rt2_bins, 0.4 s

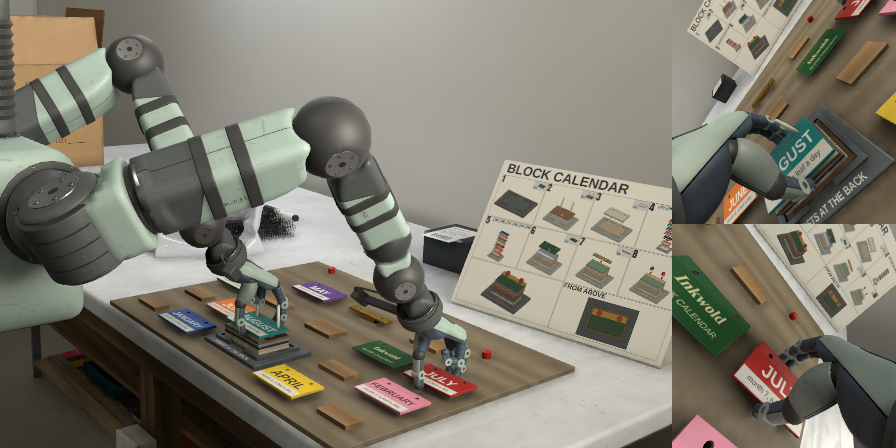R 598 -270 23, 1 0 -100, 100 -1 1, 54, tips 12 5 104, 20 72 105, 6 73 105, -8 34 53. L 457 -10 52, 1 0 -100, -100 1 -1, 54, tips 13 -6 104, 20 -73 105, 6 -73 105, -8 -35 49. Base. Camera -303 -1130 566, 61 75 -25, 78 -62 4

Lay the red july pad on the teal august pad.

0 128 128 128 128 128 128 130 128 128 128 128 128 128 128 128 128 128 128 126 127 129 125 128 128 128 72 128 134 128 128 125 128 128 125 128 128 128 128 128 128 128
